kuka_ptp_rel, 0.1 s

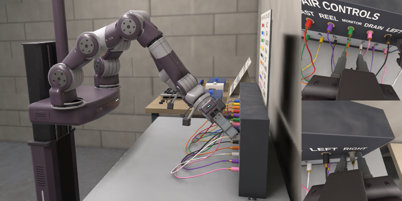R joints -3 45 11 88 60 -22 -75, 668 -233 179, 70 -29 -65, 1 -91 42, 29. L joints -34 42 8 94 84 -23 -58, 582 -56 189, 70 1 -72, 1 -100 0, 29. Torso joints 780. Base. Camera 692 -1244 510, -27 94 -21, 96 27 -3

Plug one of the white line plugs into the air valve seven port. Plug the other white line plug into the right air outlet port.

R: PTP_REL {A1 -0.03, A2 -0.38, A3 0.15, A4 0.33, A5 -0.17, A6 -0.07, A7 0.22}
L: PTP_REL {A1 0.09, A2 -0.28, A3 0.07, A4 0.23, A5 -0.14, A6 0.05, A7 0.07}
